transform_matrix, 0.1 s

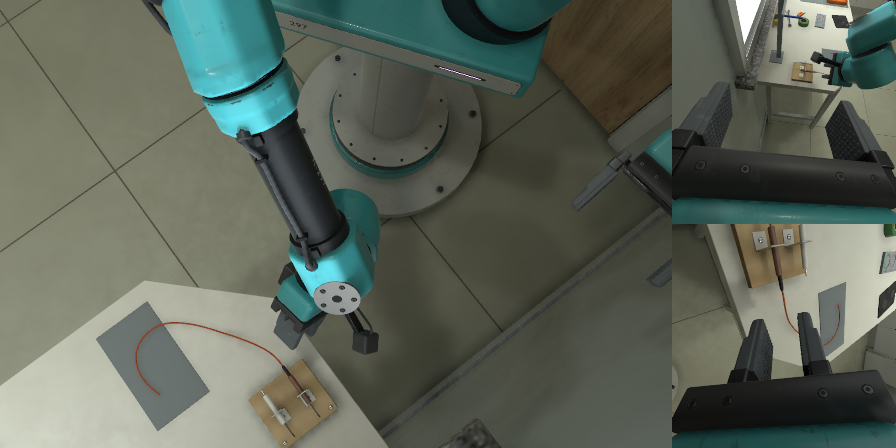R 640 9 103, 66 -15 -74, 63 -43 65, 28. L 454 310 351, 83 -47 -31, -52 -85 -10, 94. Camera 646 80 985, -18 -7 -98, -31 95 -1
right matrix: 0.414 0.632 0.655 0.640 0.891 -0.428 -0.151 0.009 0.185 0.646 -0.740 0.103; gripper: 0.028
left matrix: 0.216 -0.521 0.826 0.454 -0.247 -0.847 -0.470 0.310 0.945 -0.103 -0.312 0.351; gripper: 0.094

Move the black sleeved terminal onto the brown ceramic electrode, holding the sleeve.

right matrix: 0.414 0.632 0.655 0.635 0.891 -0.427 -0.151 0.008 0.185 0.646 -0.741 0.106
left matrix: 0.216 -0.521 0.826 0.454 -0.247 -0.848 -0.470 0.310 0.945 -0.103 -0.312 0.351
